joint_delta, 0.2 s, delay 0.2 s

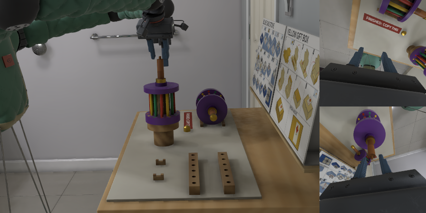R joints 119 56 -108 118 -67 65 -18, 692 -184 312, 11 40 -91, -96 27 0, 35. L joints 101 41 -93 110 -82 91 -111, 721 110 240, 0 0 -100, 0 -100 0, 53. Torso joints 614. Camera 646 -1591 509, 2 97 -26, 100 -4 -5

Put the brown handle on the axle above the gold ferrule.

R486503495506484489501500 L499500500500500500500500
